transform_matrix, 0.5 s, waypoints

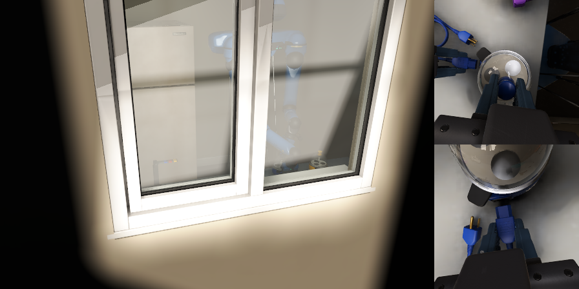R 391 3 34, -42 7 -90, 17 99 0, 26. L 285 36 137, -5 -31 -95, -98 19 0, 26. Base. Camera 2072 -1176 1094, -85 36 -39, 39 92 0
right matrix: -0.892 0.170 -0.419 0.391 0.152 0.986 0.074 0.003 0.426 0.002 -0.905 0.034; gripper: 0.026
left matrix: -0.178 -0.983 -0.054 0.285 -0.934 0.186 -0.307 0.036 0.311 -0.004 -0.950 0.137; gripper: 0.026
base: 0.000 0.000 0.000

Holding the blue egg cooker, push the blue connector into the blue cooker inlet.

right matrix: -0.890 0.169 -0.423 0.388 0.153 0.986 0.073 0.004 0.429 0.000 -0.903 0.033; gripper: 0.000
left matrix: -0.175 -0.983 -0.057 0.285 -0.935 0.184 -0.302 0.036 0.307 0.000 -0.952 0.117; gripper: 0.000
